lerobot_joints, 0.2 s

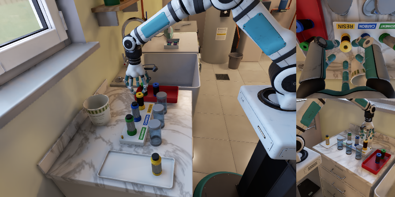R joints 19 37 84 0 59 -48, 641 -195 166, 0 0 -100, 87 49 0, 61, tips 0 -39 147, 37 -12 147, 23 31 146, -23 31 146, -37 -12 146. Torso joints 846. Base. Camera 479 557 650, 12 -80 -59, -99 -9 -8
{"j1.pos": 18.7, "j2.pos": 37.3, "j3.pos": 84.0, "j4.pos": 0.1, "j5.pos": 58.5, "j6.pos": -48.4, "grip.pos": 39, "thumb_x.pos": 0.0, "thumb_y.pos": -38.6, "thumb_z.pos": 146.6, "index_x.pos": 36.7, "index_y.pos": -11.8, "index_z.pos": 146.5, "middle_x.pos": 22.6, "middle_y.pos": 31.2, "middle_z.pos": 146.2, "ring_x.pos": -22.7, "ring_y.pos": 31.3, "ring_z.pos": 146.5, "little_x.pos": -36.9, "little_y.pos": -12.1, "little_z.pos": 146.4, "t1.pos": 846.5, "forward.pos": 0.0, "left.pos": 0.0, "turn_left.pos": 0.0}

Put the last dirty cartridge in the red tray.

{"j1.pos": 18.7, "j2.pos": 37.8, "j3.pos": 84.1, "j4.pos": 0.1, "j5.pos": 57.9, "j6.pos": -48.4, "grip.pos": 36, "thumb_x.pos": 0.0, "thumb_y.pos": -35.6, "thumb_z.pos": 146.6, "index_x.pos": 33.6, "index_y.pos": -10.8, "index_z.pos": 146.5, "middle_x.pos": 21.6, "middle_y.pos": 29.2, "middle_z.pos": 146.2, "ring_x.pos": -20.7, "ring_y.pos": 28.3, "ring_z.pos": 146.5, "little_x.pos": -33.9, "little_y.pos": -11.1, "little_z.pos": 146.4, "t1.pos": 846.4, "forward.pos": 0.0, "left.pos": 0.0, "turn_left.pos": 0.0}
